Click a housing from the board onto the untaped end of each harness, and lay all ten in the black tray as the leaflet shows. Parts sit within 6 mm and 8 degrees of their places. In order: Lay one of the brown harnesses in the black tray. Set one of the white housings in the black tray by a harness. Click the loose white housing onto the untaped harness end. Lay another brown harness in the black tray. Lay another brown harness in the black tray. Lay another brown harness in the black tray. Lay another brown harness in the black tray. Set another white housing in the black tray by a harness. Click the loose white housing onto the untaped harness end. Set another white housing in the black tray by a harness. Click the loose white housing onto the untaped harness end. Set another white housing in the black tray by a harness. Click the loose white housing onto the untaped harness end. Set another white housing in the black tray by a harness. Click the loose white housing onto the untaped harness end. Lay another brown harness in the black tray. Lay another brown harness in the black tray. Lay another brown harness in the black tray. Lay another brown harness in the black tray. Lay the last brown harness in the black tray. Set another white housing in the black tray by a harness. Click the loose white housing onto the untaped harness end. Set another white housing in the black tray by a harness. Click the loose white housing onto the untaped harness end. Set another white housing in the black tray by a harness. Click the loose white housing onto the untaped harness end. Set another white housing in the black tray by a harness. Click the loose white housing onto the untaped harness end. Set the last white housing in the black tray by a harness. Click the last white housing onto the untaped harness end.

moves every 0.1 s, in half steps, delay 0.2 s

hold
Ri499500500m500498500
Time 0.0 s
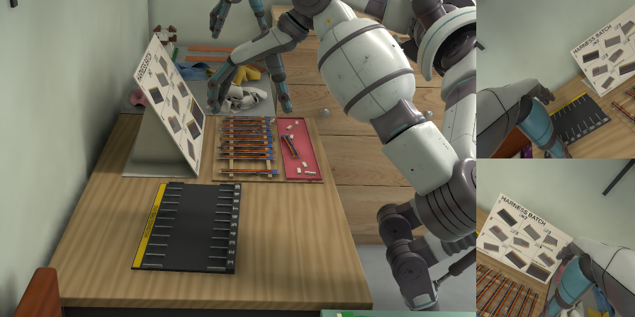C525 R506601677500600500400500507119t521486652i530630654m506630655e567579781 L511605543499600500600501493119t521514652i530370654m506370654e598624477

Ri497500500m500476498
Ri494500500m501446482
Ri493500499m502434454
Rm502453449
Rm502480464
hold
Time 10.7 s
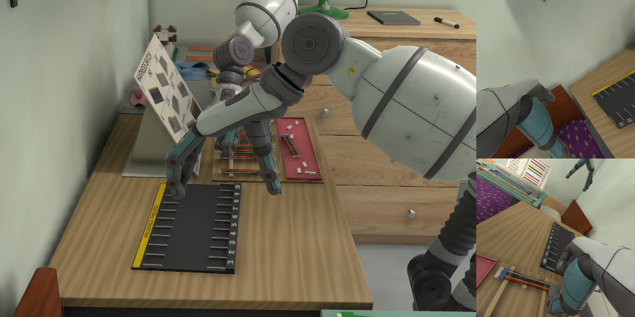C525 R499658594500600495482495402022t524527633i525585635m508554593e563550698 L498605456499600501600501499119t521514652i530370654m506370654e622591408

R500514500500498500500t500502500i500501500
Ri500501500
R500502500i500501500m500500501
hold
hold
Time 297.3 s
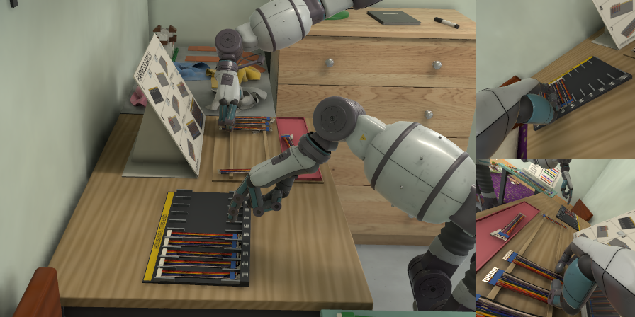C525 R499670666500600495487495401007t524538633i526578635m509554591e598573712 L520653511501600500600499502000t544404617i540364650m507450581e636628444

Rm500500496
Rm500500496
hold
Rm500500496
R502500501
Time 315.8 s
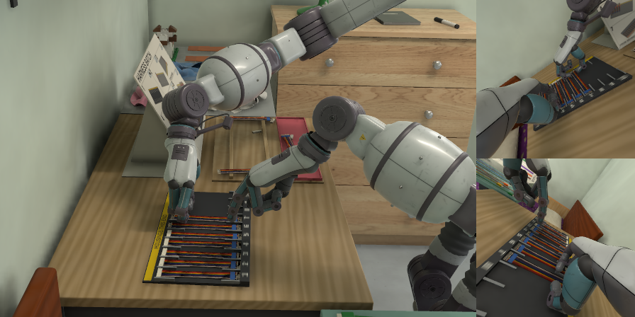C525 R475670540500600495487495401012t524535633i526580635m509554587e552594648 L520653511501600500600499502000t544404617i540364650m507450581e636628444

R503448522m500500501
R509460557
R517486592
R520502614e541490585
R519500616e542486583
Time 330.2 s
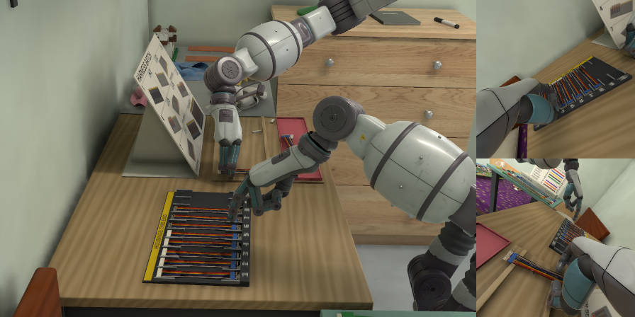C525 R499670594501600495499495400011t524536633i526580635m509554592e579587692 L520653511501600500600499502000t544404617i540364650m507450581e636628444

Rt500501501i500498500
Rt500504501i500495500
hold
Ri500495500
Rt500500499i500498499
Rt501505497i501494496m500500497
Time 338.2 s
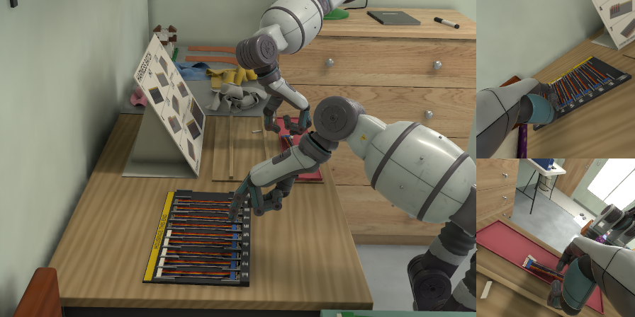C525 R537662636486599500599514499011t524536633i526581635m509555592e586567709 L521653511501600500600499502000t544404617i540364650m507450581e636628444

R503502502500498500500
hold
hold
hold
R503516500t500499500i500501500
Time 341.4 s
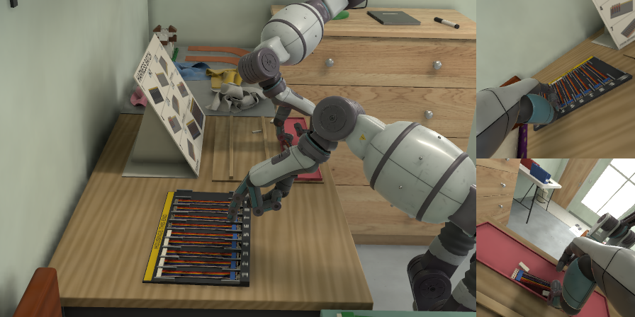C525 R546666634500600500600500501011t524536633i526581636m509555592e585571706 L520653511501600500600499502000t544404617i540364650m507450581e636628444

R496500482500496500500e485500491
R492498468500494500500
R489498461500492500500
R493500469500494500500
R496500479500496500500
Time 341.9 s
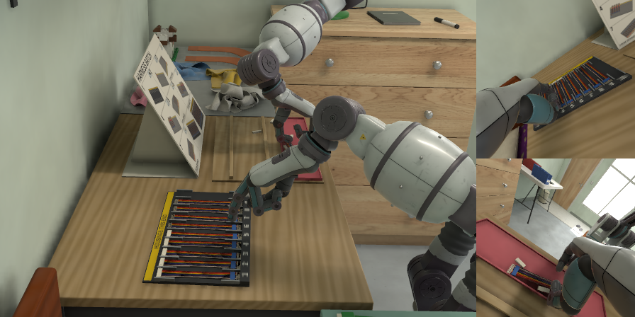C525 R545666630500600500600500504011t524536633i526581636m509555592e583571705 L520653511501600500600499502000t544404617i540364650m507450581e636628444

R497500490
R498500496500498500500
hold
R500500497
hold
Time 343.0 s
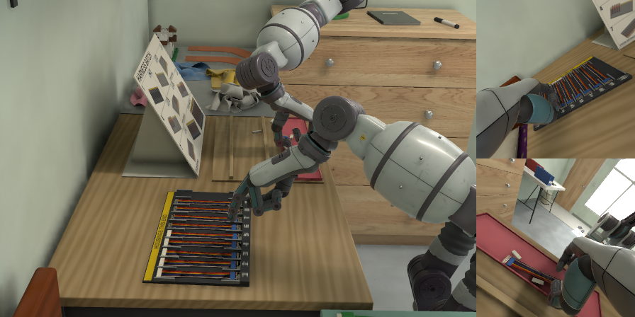C525 R544668627500600500600500507012t524536633i526581635m509555592e579574701 L520653511501600500600499502000t544404617i540364650m507450581e636628444

R500516500
R500510500
Rt500499501
hold
Rt500498502
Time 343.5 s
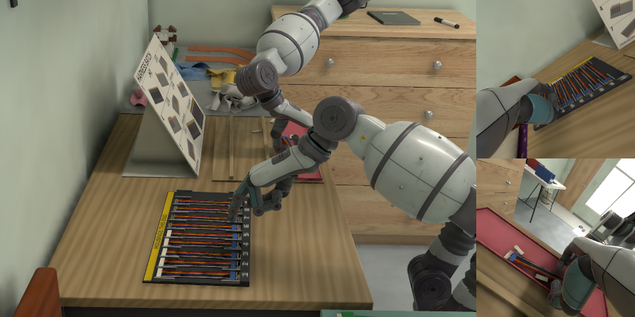C525 R543671626500600500600500507012t524536632i526582635m509555592e579576700 L520653511501600500600499502000t544404617i540364650m507450581e636628444

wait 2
R502508501t500498503
R502508501500500500500
R502510501499500502500t500498503
R502510501499500502500
hold
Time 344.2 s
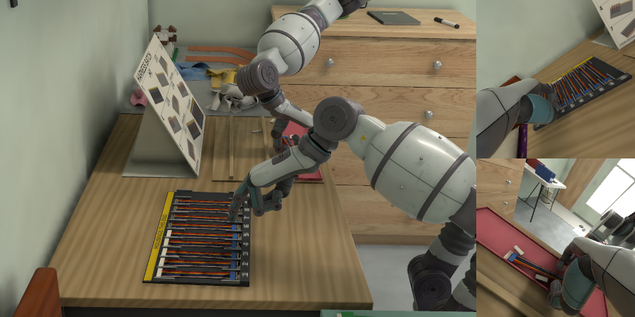C525 R544671626498600500600502507013t524535633i526582635m509555592e580576700 L520653511501600500600499502000t544404617i540364650m507450581e636628444

Rt500498502
Rt500498502
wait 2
R500510500501500498500
R500510500500500500500
R502512501499500502500t500497502
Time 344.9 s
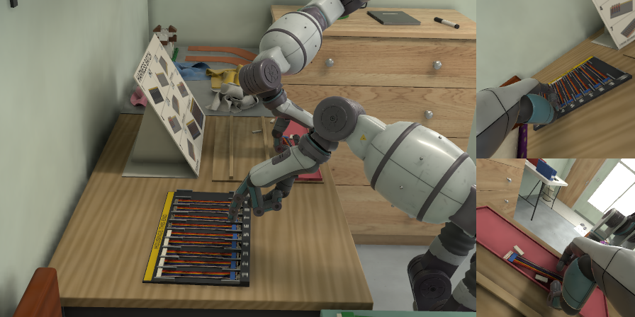C525 R544671627496600500600504507013t524535633i526582635m509555592e581575701 L520653511501600500600499502000t544404617i540364650m507450581e636628444

hold
R499512502500500500500
R499510502
hold
hold
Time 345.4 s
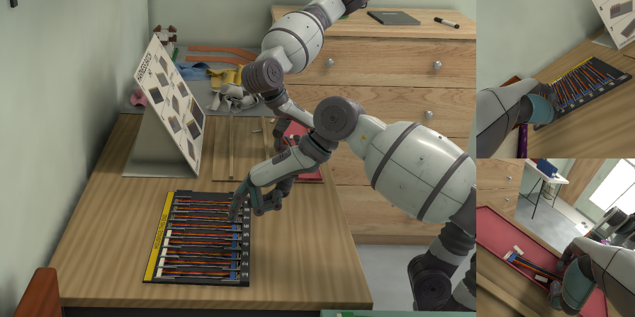C525 R544672626494600499600506507013t524535634i526581635m509555592e582575702 L521653511501600500600499502000t544404617i540364650m507450581e636628444

Rt500503500i500497501
Rt500505500i500496501
Ri500496501
Ri500496501
hold
Rt500501498i500497499m500500499
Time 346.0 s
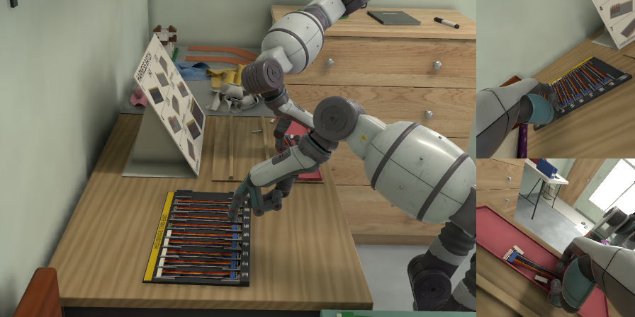C525 R544672626494600500600506507008t524538634i526578635m509555592e582575702 L520653511501600500600499502000t544404617i540364650m507450581e636628444

Rt501506496i501493497m500500496
Rt501510494i502490495
Ri502490496m500500496
Rt501512495i502489496m500500496
Rm500500496
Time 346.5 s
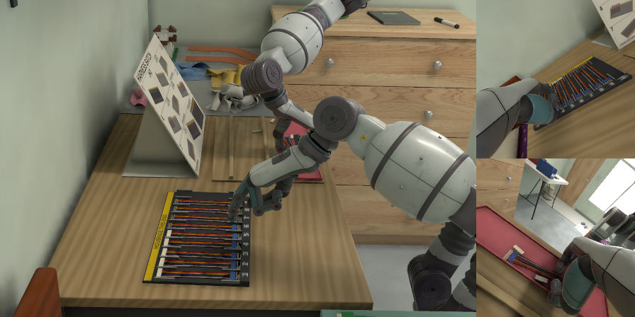C525 R544672626495600500600505507008t525538633i526577634m509555589e581575702 L520653511501600500600499502000t544404617i540364650m507450581e636628444

Rm500500496
hold
R499496502m500500496
R499474502
R497448500m500500497
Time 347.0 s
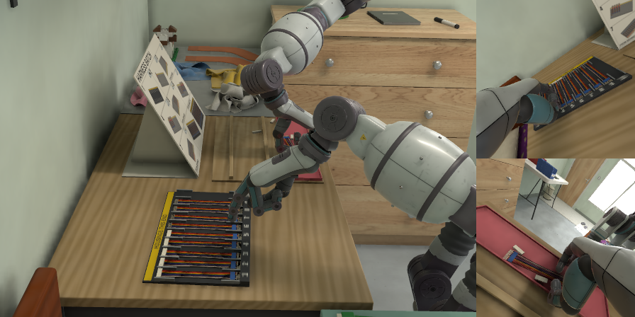C525 R544672626495600500600505507008t525538633i527577634m509555583e581575702 L520653511501600500600499502000t544404617i540364650m507450581e636628444

R499428502
R492424494501506498500e493468509
R478430480501516498500m500501499e483476499
R453450459500532497500e471494482
R431480439499550494500e460514464
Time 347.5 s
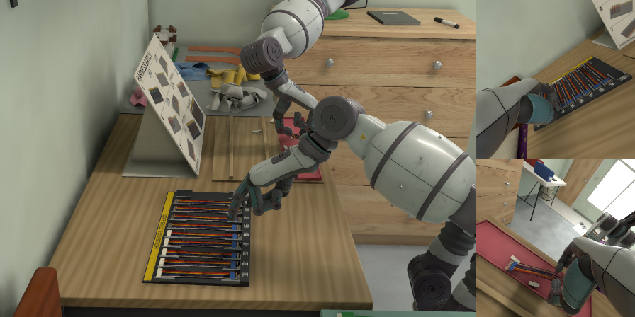C525 R543656626494600500600506504007t525538633i527577635m509555579e582570705 L520653511501600500600499502000t544404617i540364650m507450581e636628444

R415498424499562494500
R412502421498566496500
R412502421498566496500
R412502424497566498500
R413502423496566499500e471520460
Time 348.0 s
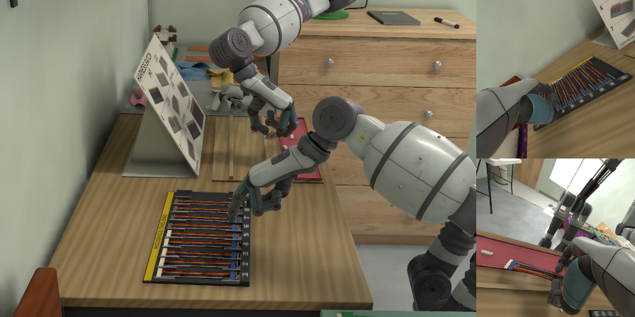C525 R524652609499600502590502457008t525538633i527577635m509556579e572573696 L520653511501600500600499502000t544404617i540364650m507450581e636628444

R413502423496566499500e474518465
R410502423497566500500e477518464
R413504423497566500500e480522464
R413500423496566502500e483518467
R412502424495566504500e484518465
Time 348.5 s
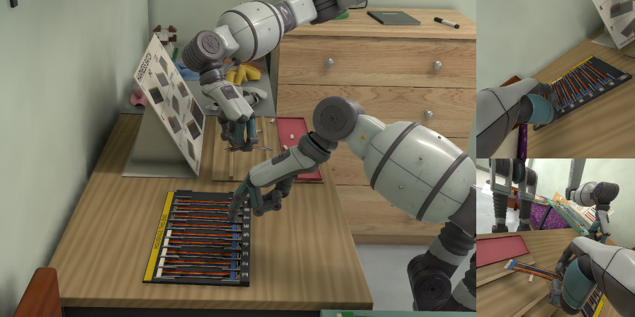C525 R501652589503600500551499414008t525538633i527577635m509556579e563578684 L520653511501600500600499502000t544404617i540364650m507450581e636628444

R414506425495566504500e486516466
R418510426495564504500e484516465
R439518442495550504500
R465526467496528505500
R484528488499512504500
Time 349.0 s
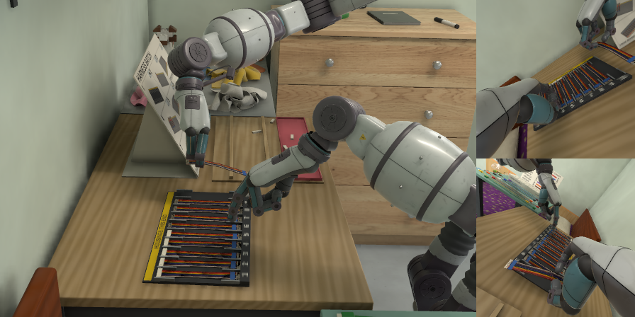C525 R480653569502600496497496400008t525538633i527577635m509556579e557582673 L520653511501600500600499502000t544404617i540364650m507450581e636628444

R495522496499506504500
R498512499
R500508500
hold
hold
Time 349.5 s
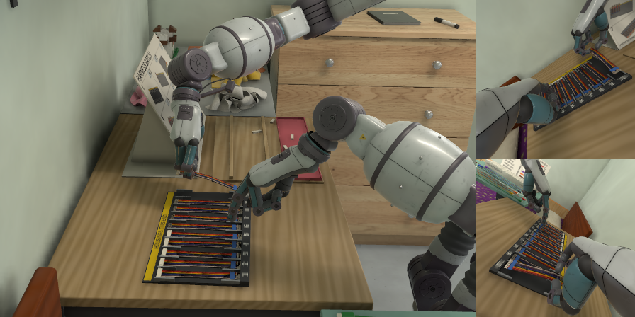C525 R476658566500600495487495401008t525538633i527577635m509556579e557586670 L520653511501600500600499502000t544404617i540364650m507450581e636628444

Rt501511495i502488494
hold
hold
R498516499
R497530498500498500500
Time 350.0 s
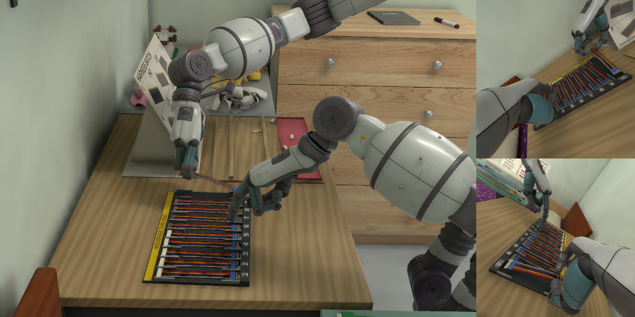C525 R476658566499600495487495401008t525538633i527577635m509556579e557586670 L520653511501600500600499502000t544404617i540364650m507450581e636628444

R500542497
R498540499
R502538501
R502530501
R500518500
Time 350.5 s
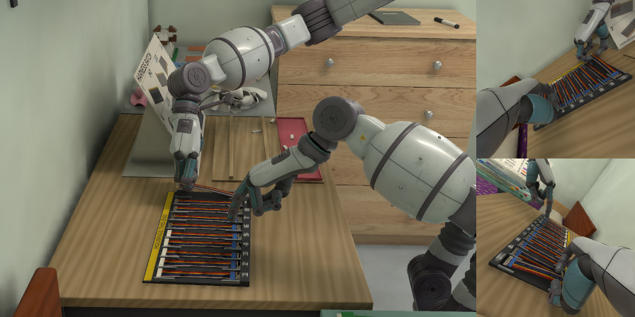C525 R476667566500600495488495401008t525538633i527577635m509556579e558589667 L520653511501600500600499502000t544404617i540364650m507450581e636628444

R500510500t501509497i502491496
R500504500t500503499i500497499
Rt500499500i500501500
hold
Rt500499500i500502500
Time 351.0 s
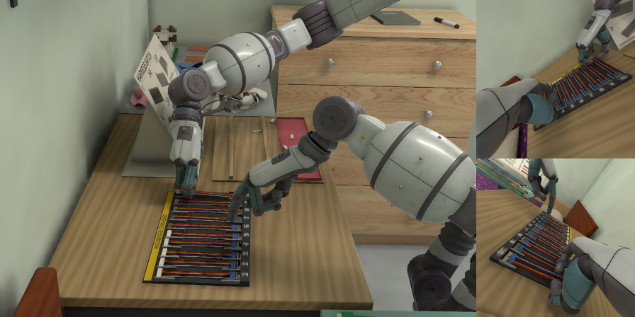C525 R476670566500600495488495401008t525538634i527577635m509556579e559591666 L520653511501600500600499502000t544404617i540364650m507450581e636628444

Rt500498500i500503500m500499504
Rm500500507
Rm500500507
Ri499500500m500500507
Rm500499506
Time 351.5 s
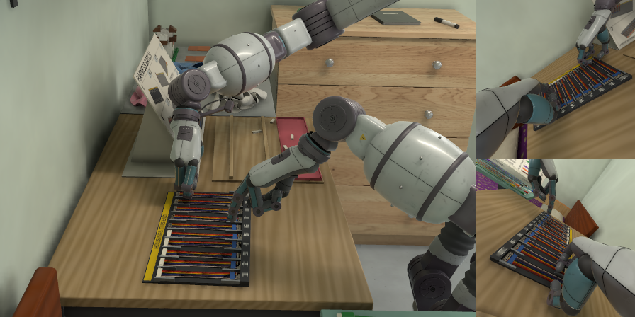C525 R476670566500600495488495401011t525536633i527580635m509555584e559591666 L520653511501600500600499502000t544404617i540364650m507450581e636628444

Rm499499506
hold
Rt500501500m500500502
hold
R500490500
R500476500t500498500i500502500e494484508
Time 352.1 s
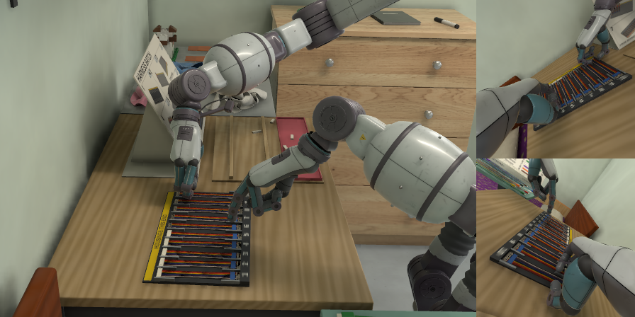C525 R476670566500600495488495401011t525536633i526580635m508554593e559591666 L520653511501600500600499502000t544404617i540364650m507450581e636628444

R502458501500498500500t500497500i500503500e492476514
R509450507500492500500e497476520
R539464528498474499500e508484532
R566482549497458498500
R582494561496446499500
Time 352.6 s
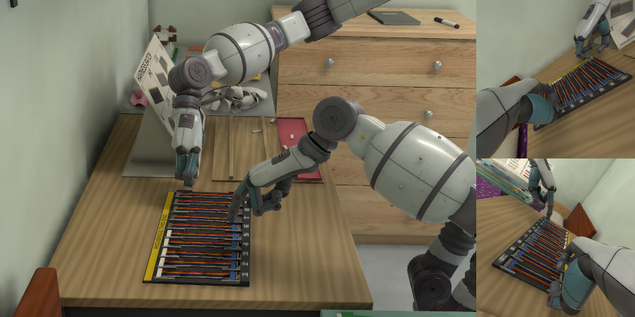C525 R477662567499600495492495400014t524534633i526583635m509554593e558587668 L520653511501600500600499502000t544404617i540364650m507450581e636628444

R585498563494442498500
R587500565495442496500
R586502562498442496500e517488531
R583504559498444496500e513486525
R574510555499450494500e511490519
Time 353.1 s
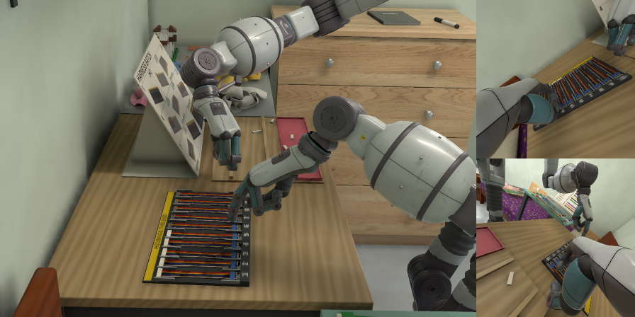C525 R499660582502600492539491408015t524533633i526583635m509554593e565586679 L520653511501600500600499502000t544404617i540364650m507450581e636628444

R550520536499466494500
R525528517501482496500
R508522503
R502514501
R502508501
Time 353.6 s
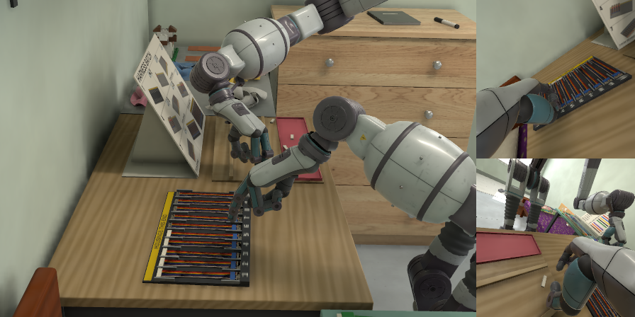C525 R512664592507599492565489425015t525533633i526583635m509554593e568585684 L520653511501600500600499502000t544404617i540364650m507450581e636628444

R502504501500498500500
hold
hold
hold
R507510513500502500500
R516518525
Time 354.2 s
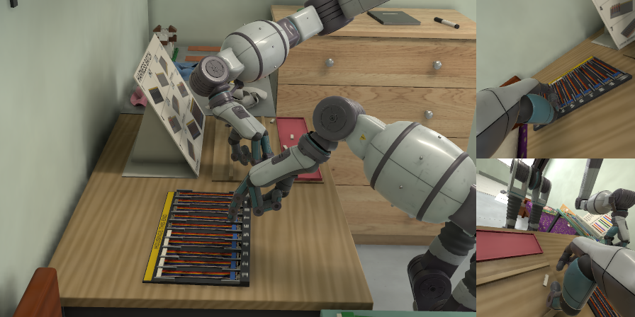C525 R512666592507599492566489426015t525533633i526583635m509554593e568586683 L520653511501600500600499502000t544404617i540364650m507450581e636628444

R516526522
R507526511
R503522502
R500514500
hold
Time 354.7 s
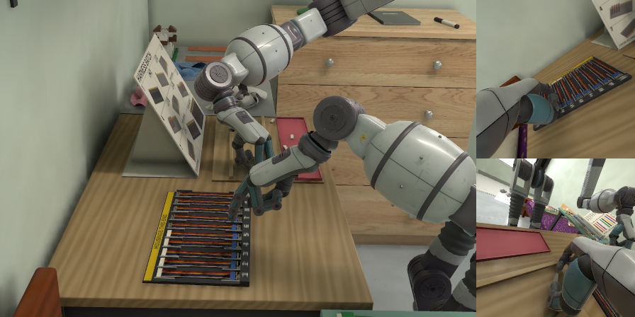C525 R515671596507599492565489425015t525533633i526583635m509554593e571587685 L520653511501600500600499502000t544404617i540364650m507450581e636628444

Rt499499500
Rt499501500i500499500
Rt499505500i500495500
Rt500504500
Ri500495500
Rt500497500i500499500
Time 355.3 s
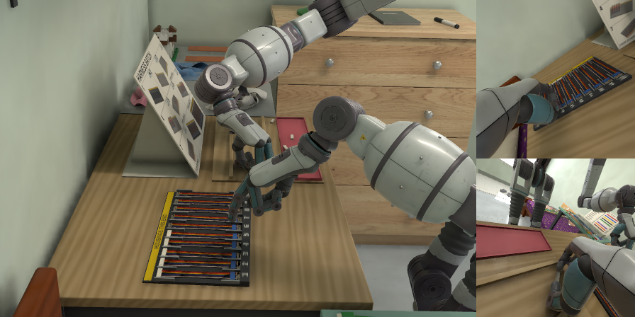C525 R515672596507599492565490425013t524535633i526581635m509554593e571588685 L520653511501600500600499502000t544404617i540364650m507450581e636628444

Rt500499500i500498499m500500499
Rt500501499i500498498m500499496
Rt500502500i500497499
Rm500500496
Rt500502500m500500496
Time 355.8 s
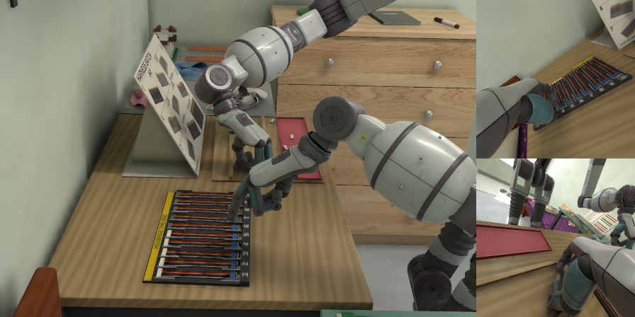C525 R515672596507599492566490425010t524536632i526579635m509554590e571588684 L520653511501600500600499502000t544404617i540364650m507450581e636628444

Rt501503500i501496499m500500496
R500498500m500500496
R500480500
R498460499500502500500t500503499m500501497
R489444489500506500500e490476510
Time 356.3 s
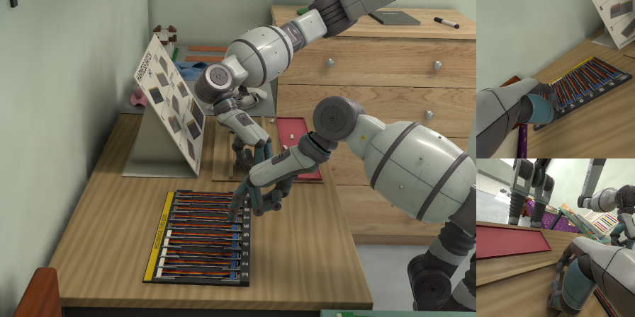C525 R515671596507599492566489425010t525536633i527578635m509554584e571587685 L520654511501600500600499502000t544404617i540364650m507450581e636628444

R480444474500510500500
R458464450501518498500
R441488426501526498500
R432502414502532501500
R432502414502532501500e463510446
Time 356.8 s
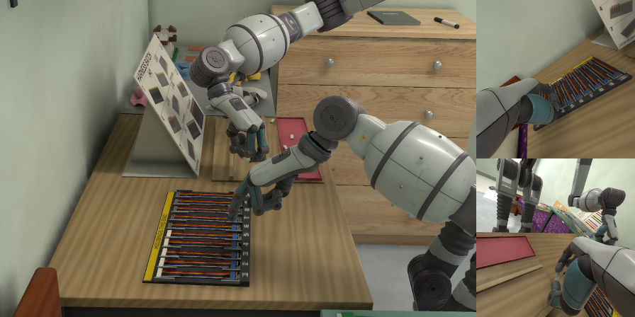C525 R507660586507599492555490417010t524536633i527578635m509555582e566585681 L521653511501600500600499502000t544404617i540364650m507450581e636628444

R432500414500532503500e462506445
R431500413502532504500
R432502414502534504500
R431502413502534504500
R431502413500532503500
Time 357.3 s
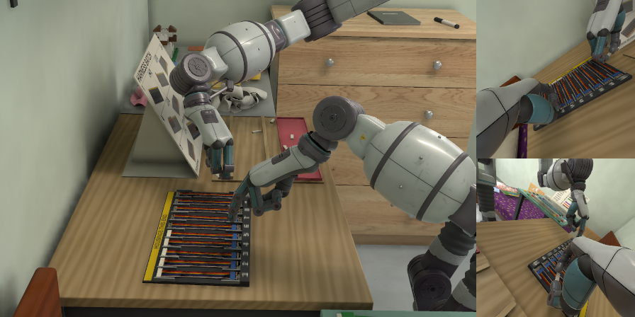C525 R491660566504600493533492406010t524536633i527578635m509555582e558587669 L520653511501600500600499502000t544404617i540364650m507450581e636628444

R431500413500532503500e464500432
R432500414503534502500e464494432
R432502414503534502500e466494426
R437510418502530504500e472500422
R444520429502526504500e478502427
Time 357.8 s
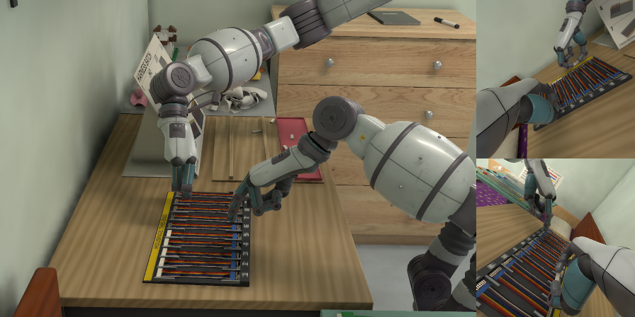C525 R473660544502600494504494400010t524536633i527578635m509555582e548588651 L520653511501600500600499502000t544404617i540364650m507450581e636628444

R463528453500518503500e489506449
R482530478
R494524495500504503500
R500516500500502503500
R500508500
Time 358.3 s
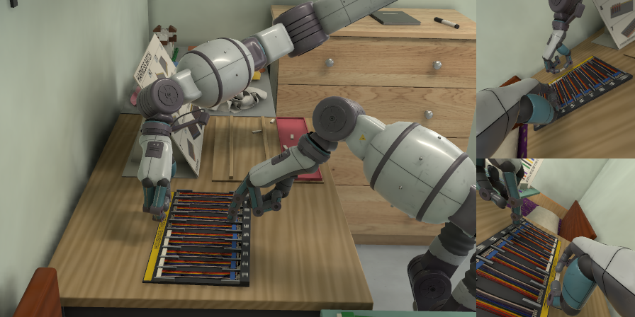C525 R463666531501600495488495401010t524536633i527578635m509555582e543588634 L520653511501600500600499502000t544404617i540364650m507450581e636628444

hold
hold
hold
hold
R498510499497496500500
R497520500494492501500
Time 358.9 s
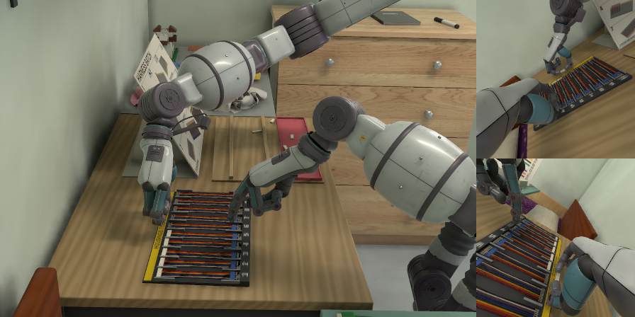C525 R463667531500600495487495401010t524536633i527578635m509555582e544589633 L520653511501600500600499502000t544404617i540364650m507450581e636628444

R498524499
R497520500
R498510499
R502508501
hold
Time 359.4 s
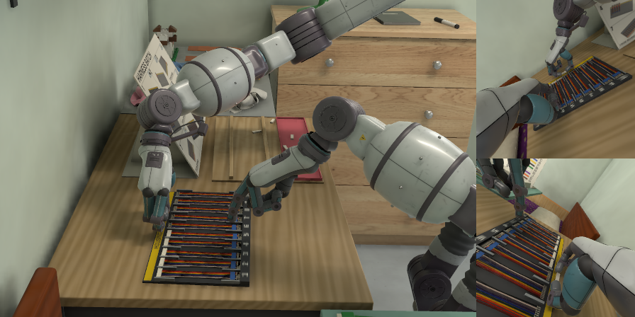C525 R462671531500600492491492401010t524536633i527578635m509555582e545592630 L520653511501600500600499502000t544404617i540364650m507450581e636628444

hold
hold
Rt501502499i500499499
Rt501500500i500499500
Rt500499500i500501500
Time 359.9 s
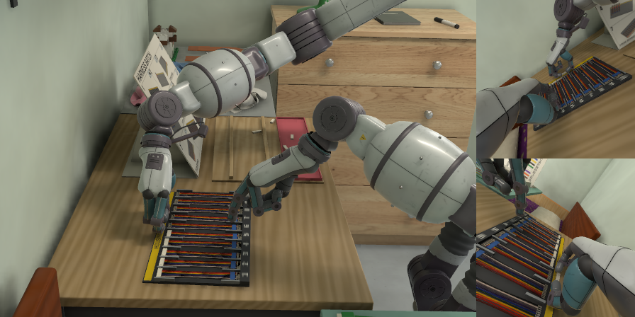C525 R462672531500600493491493401010t524536633i527578636m509555582e545592630 L520653511501600500600499502000t544404617i540364650m507450581e636628444

R500500500
Rt500498500i500502500
Rt500498500
Rt500497500i500502500
Rt500499500i500503500m500500504
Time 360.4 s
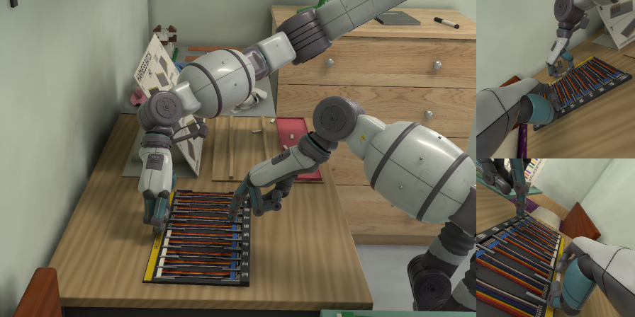C525 R463672531500600493491493401012t524535633i527579636m509555582e545592630 L520653511501600500600499502000t544404617i540364650m507450581e636628444

Ri499502500m500500507
Rt500501500m500500507
Rm500500506
Rm500500504
hold
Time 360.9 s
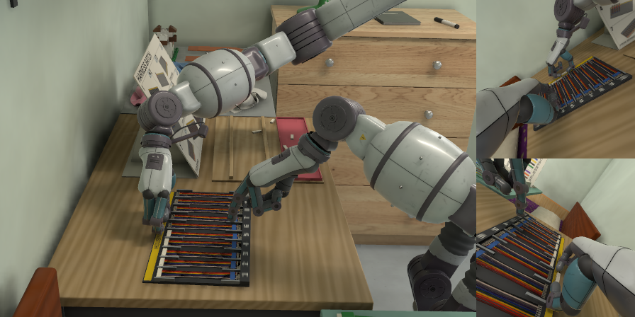C525 R462672531500600493491493401015t524533633i526582636m509555588e545592630 L520653511501600500600499502000t544404617i540364650m507450581e636628444

R500494500 L500504510
R500484500m500500501 L502512527500502500500
R500480500500506500500t500497500i500504499 L502522547500504500500
R502486501500522500500t500493501i499507500 L501532564499506502500
R505496504503538500500t500493501i499507500 L501534561500506500500
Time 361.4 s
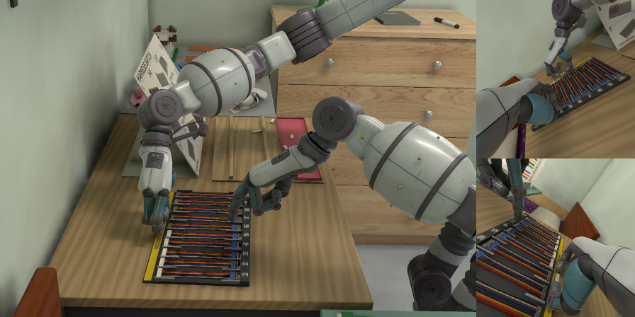C525 R462671531500600493491493401014t524534633i526582636m509555592e545592631 L520654513501600500600499502000t544404617i540364650m507450581e636629446

R508498503503548500500t500495500 L501528541
R507498501503554500500e518506542 L501520518
R508498499501556498500 L502516507
R511502499501556498500 L500510503
R510500500503560500500 L499504502
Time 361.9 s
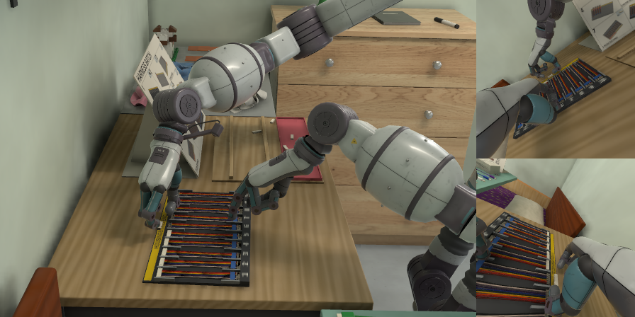C525 R463669532498600495458495409026t524526633i525590635m509554593e547591640 L520662525501600500600499498000t544404617i540364650m507450581e635633454

R509502502503564500500 L499504502
R508500503503568500500
R506500502504570498500
R507500501506568499500 L500498500
R507502501506564499500e521536450
